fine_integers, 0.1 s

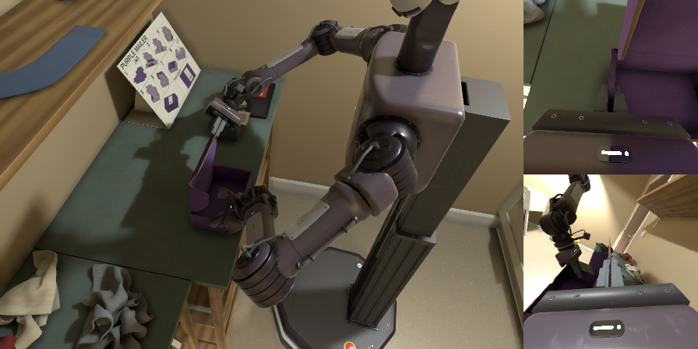R 526 -39 1032, -4 100 1, 84 2 54, 2. L 468 147 847, 67 3 -74, 5 -100 0, 9. Base. Camera 185 756 1823, 15 -64 -75, -96 -27 4
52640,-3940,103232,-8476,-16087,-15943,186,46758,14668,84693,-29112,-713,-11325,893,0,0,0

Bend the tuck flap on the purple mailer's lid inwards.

52107,-3962,102564,-6527,-17936,-17825,78,46697,14690,84176,-29187,-637,-11202,537,2,16,-1
